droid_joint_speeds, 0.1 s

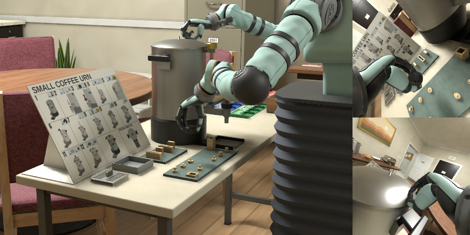R joints 44 44 -28 103 75 -49 35, 557 -84 341, 21 58 -79, 79 38 49, 0, tips 15 34 89, 16 43 91, 6 36 58. L joints 14 58 -39 127 42 -79 78, 381 236 115, 1 0 -100, -99 10 -1, 29, tips 13 -18 104, 20 -59 105, 6 -60 105. Torso joints 309. Base. Camera -330 1700 548, 45 -86 -24, -89 -46 0

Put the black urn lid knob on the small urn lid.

[-0.01, 0.00, 0.00, 0.00, 0.00, 0.01, -0.01, 1.00, 0.000, 0.000, 0.000, 0.000, 0.000, 0.000, 0.000, 0.000, 0.000, 0.59, -0.18, 0.08, 0.34, 0.84, -1.37, 0.92, 0.82, 0.000, 0.000, 0.000, 0.000, 0.000, 0.000, 0.000, 0.000, 0.000, 0.003, 0.000, 0.000, 0.00]
